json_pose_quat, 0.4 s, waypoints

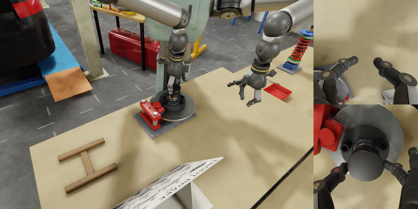R 306 27 173, 0 -1 -100, -96 30 0, 60, tips 0 -40 145, 23 82 144, 0 37 146, -23 87 141. L 376 344 194, 0 1 -100, 92 40 0, 28, tips 0 24 145, 23 -102 129, 0 -22 147, -23 -102 129. Base. Camera 1030 42 707, -74 -10 -67, -14 99 1
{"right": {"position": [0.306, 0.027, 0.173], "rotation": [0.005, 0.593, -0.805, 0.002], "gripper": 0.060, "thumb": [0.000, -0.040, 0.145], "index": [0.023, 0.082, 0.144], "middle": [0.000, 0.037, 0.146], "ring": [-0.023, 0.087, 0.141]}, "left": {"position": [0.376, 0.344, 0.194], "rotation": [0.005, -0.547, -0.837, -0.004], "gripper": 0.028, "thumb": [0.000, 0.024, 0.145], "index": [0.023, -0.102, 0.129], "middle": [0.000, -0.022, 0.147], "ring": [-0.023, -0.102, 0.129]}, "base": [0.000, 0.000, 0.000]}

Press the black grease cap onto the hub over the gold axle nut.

{"right": {"position": [0.306, 0.027, 0.159], "rotation": [0.001, 0.588, -0.809, 0.002], "gripper": 0.046, "thumb": [0.000, -0.008, 0.136], "middle": [0.000, -0.008, 0.128], "ring": [-0.023, 0.089, 0.140]}, "left": {"position": [0.376, 0.345, 0.194], "rotation": [0.006, -0.548, -0.837, -0.005], "gripper": 0.029, "thumb": [0.000, 0.023, 0.145], "middle": [0.000, -0.021, 0.147], "ring": [-0.023, -0.103, 0.129]}}
